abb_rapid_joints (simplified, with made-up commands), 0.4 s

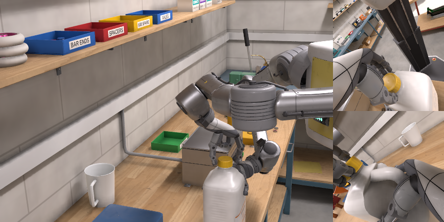R joints -20 67 -60 123 -80 -55 -154, 321 -252 158, 66 69 -29, 68 -72 -14, 104, tips 8 -14 130, 26 119 132, 7 116 134, -10 118 129. L joints 94 -3 -78 85 125 -79 -85, 324 -244 270, 0 0 -100, 100 -9 0, 56, tips 13 -15 134, 26 -86 135, 7 -87 135, -11 -43 71. Torso joints 916. Camera 1003 866 853, -38 -87 -31, -91 41 -3
T_ROB_R: MoveAbsJ [-20.0,67.1,-60.1,123.5,-80.2,-54.9,-153.8], v10, fine, tool0;
T_ROB_R: g_MoveTo 103.7;
T_ROB_R: Set_thumb [8.3,-14.4,130.5];
T_ROB_R: Set_index [25.6,118.8,132.2];
T_ROB_R: Set_middle [6.9,115.6,134.3];
T_ROB_R: Set_ring [-10.4,118.1,129.1];
T_ROB_L: MoveAbsJ [94.1,-3.3,-78.0,85.2,125.2,-78.8,-84.6], v10, fine, tool0;
T_ROB_L: g_MoveTo 55.8;
T_ROB_L: Set_thumb [12.7,-14.7,134.1];
T_ROB_L: Set_index [25.9,-86.3,135.5];
T_ROB_L: Set_middle [6.9,-87.1,135.3];
T_ROB_L: Set_ring [-11.0,-43.1,70.9];
Set_torso [916.1];

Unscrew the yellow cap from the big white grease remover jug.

T_ROB_R: MoveAbsJ [-19.9,67.2,-60.1,123.4,-80.3,-54.8,-153.4], v10, fine, tool0;
T_ROB_R: g_MoveTo 100.3;
T_ROB_R: Set_thumb [2.3,9.8,132.5];
T_ROB_R: Set_index [24.4,88.3,139.0];
T_ROB_R: Set_middle [6.9,102.7,135.2];
T_ROB_R: Set_ring [-11.4,103.1,133.1];
T_ROB_L: MoveAbsJ [94.2,-3.4,-78.1,85.0,125.2,-78.8,-84.3], v10, fine, tool0;
T_ROB_L: g_MoveTo 47.4;
T_ROB_L: Set_thumb [13.7,-19.8,134.1];
T_ROB_L: Set_index [25.9,-80.3,135.5];
T_ROB_L: Set_middle [6.9,-81.1,135.3];
T_ROB_L: Set_ring [-11.0,-43.1,71.0];
